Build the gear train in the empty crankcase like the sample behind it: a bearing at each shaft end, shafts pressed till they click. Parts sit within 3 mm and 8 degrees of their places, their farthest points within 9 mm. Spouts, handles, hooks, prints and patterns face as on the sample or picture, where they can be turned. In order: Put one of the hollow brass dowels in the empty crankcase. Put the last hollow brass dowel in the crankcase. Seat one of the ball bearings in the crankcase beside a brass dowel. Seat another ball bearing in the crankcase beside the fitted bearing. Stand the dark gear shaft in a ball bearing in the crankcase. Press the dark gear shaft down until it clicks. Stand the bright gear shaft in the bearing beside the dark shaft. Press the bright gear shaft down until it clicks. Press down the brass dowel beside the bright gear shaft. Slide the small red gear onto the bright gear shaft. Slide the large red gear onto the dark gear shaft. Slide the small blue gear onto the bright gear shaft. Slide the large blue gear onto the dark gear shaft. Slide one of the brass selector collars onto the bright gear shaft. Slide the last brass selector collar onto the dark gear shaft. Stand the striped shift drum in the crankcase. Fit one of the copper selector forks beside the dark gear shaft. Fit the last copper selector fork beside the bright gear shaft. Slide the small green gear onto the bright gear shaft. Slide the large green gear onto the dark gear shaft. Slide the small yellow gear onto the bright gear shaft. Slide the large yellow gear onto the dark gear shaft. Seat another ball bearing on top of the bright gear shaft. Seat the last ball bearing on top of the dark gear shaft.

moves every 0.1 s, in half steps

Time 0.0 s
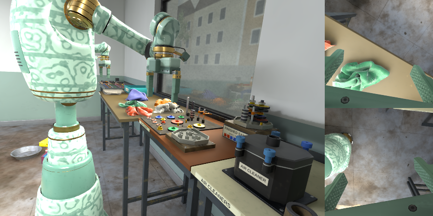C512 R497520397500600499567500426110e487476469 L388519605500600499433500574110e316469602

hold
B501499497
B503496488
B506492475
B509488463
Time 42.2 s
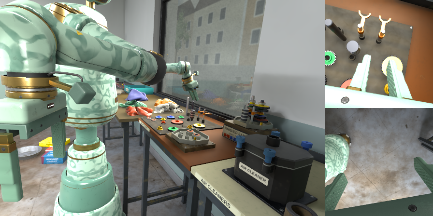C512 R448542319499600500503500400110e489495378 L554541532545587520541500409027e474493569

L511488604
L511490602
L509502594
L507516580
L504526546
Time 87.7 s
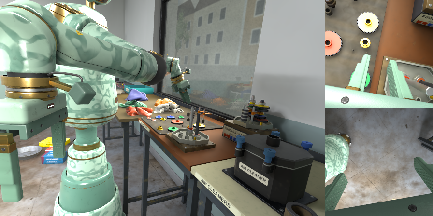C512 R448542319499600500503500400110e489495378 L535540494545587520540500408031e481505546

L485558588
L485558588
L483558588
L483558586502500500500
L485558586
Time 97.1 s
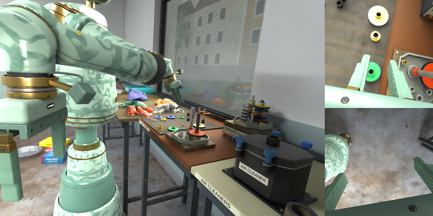C512 R448542319499600500503500400110e489495378 L524541498545587520540500408030e477507552

L455542594502500502505e435518588
L455540592
L455540592
L455540592
L455540592
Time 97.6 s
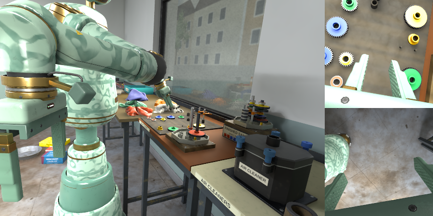C512 R448542319499600500503500400110e489495378 L512552523545587520540500408035e458508575

L457540592
L457540592
L457540592
L459546584
L466552572
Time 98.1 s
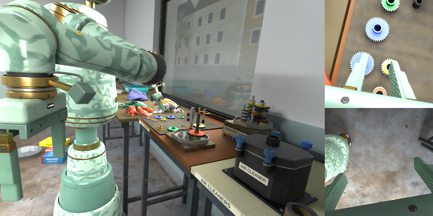C512 R448542319499600500503500400110e489495378 L501564547545587520540501409035e437498592

L476550550
L488542522
L496528504
L500512498
hold
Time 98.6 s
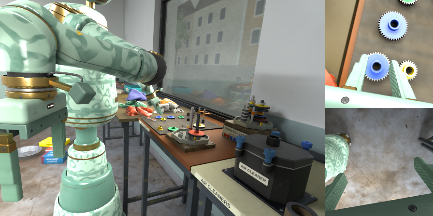C512 R448542319499600500503500400110e489495378 L499572551545587520540501408035e433497593

hold
L500504500
L500510500
L500516500
L500516500
L498512500
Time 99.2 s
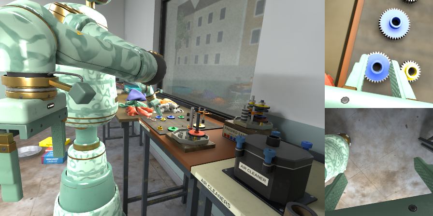C512 R448542319499600500503500400110e489495378 L499575551545587520540501409035e433498593

L498506500
L500502500
hold
hold
L500500500500500500465
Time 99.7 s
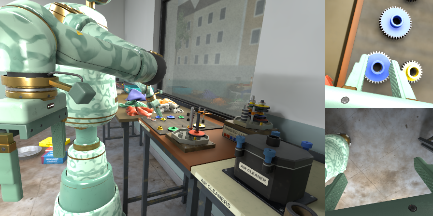C512 R448542319499600500503500400110e489495378 L499576552545587520540501409035e433499592

hold
hold
hold
L498496500
L498486500
L500470498
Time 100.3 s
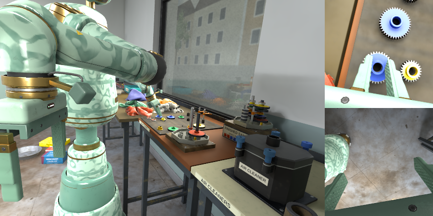C512 R448542319499600500503500400110e489495378 L499574551544587520540501409022e433498593

L504446490
L510428478
L520426458
L530434436
L539446420
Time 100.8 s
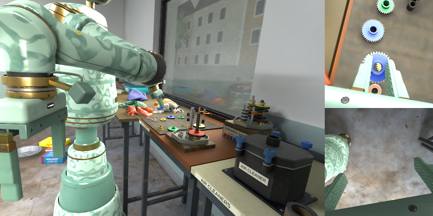C512 R448542319499600500503500400110e489495378 L504557541544587520540501409022e439498591

L541458414
L543462412
L543464412
L543464412
L541464412
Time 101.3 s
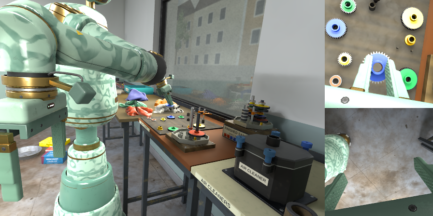C512 R448542319499600500503500400110e489495379 L514548519544587521540501409022e460508573

L541464412
L541464412498500498500
L541462412
L541462412
L541462412
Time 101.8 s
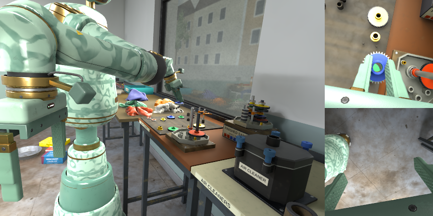C512 R448542319499600500503500400110e489495379 L527538493545587520541500409022e478506551

L541464412
L541464412
L539468412
L537482420
L532500432
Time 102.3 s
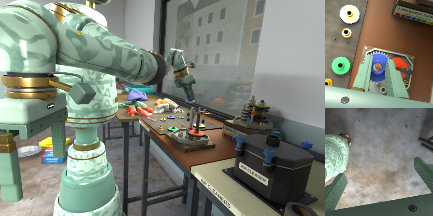C512 R448542319499600500503500400110e489495379 L538531470544587521541501409022e487499527

L518514462
L504524488
L500518502
L500506504
hold
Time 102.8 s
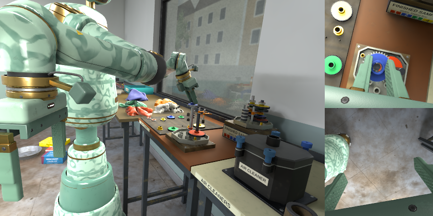C512 R448542319499600500503500400110e489495378 L539535467545587520540500409022e487499522

hold
L498502500
L500506500
L500510500
L498514500
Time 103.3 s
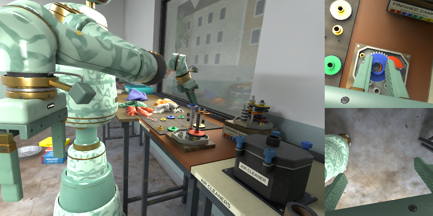C512 R448542319499600500503500400110e489495378 L539536467545587520540500409022e487500521

L498518502
L498524500
L498528500
L498534500
L498542500
